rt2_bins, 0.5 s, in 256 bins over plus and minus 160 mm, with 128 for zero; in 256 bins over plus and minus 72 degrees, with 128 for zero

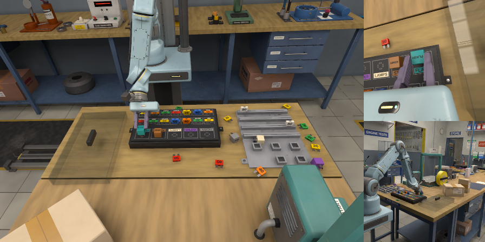R 627 1 940, 79 -2 -62, -3 -100 0, 25. Base. Camera 1229 185 1485, -75 -3 -66, 1 100 -5

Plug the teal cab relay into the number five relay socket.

0 128 128 121 128 128 128 200 128 128 128
